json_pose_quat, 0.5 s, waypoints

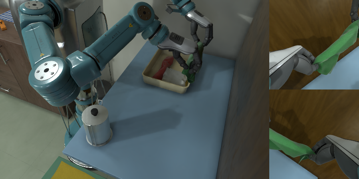R 548 -225 1171, 30 10 -95, 95 -17 28, 0, tips 17 42 123, 22 57 125, 5 57 125. L 585 -6 1127, 15 -28 -95, -95 22 -22, 0, tips 16 -45 122, 21 -56 125, 5 -53 124. Base. Camera 519 -775 1582, -19 69 -70, 97 26 0
{"right": {"position": [0.548, -0.225, 1.171], "rotation": [0.058, 0.750, 0.642, 0.148], "gripper": 0.000, "thumb": [0.017, 0.042, 0.123], "index": [0.022, 0.057, 0.125], "middle": [0.005, 0.057, 0.125]}, "left": {"position": [0.585, -0.006, 1.127], "rotation": [0.028, 0.605, -0.779, 0.160], "gripper": 0.000, "thumb": [0.016, -0.045, 0.122], "index": [0.021, -0.056, 0.125], "middle": [0.005, -0.053, 0.124]}, "base": [0.000, 0.000, 0.000]}

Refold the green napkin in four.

{"right": {"position": [0.541, -0.178, 1.204], "rotation": [0.032, 0.738, 0.640, 0.213], "thumb": [0.018, 0.064, 0.112], "index": [0.020, 0.040, 0.118], "middle": [0.005, 0.049, 0.121]}, "left": {"position": [0.574, 0.019, 1.107], "rotation": [0.126, 0.585, -0.773, 0.210], "thumb": [0.018, -0.065, 0.112], "index": [0.020, -0.039, 0.118], "middle": [0.005, -0.047, 0.121]}}
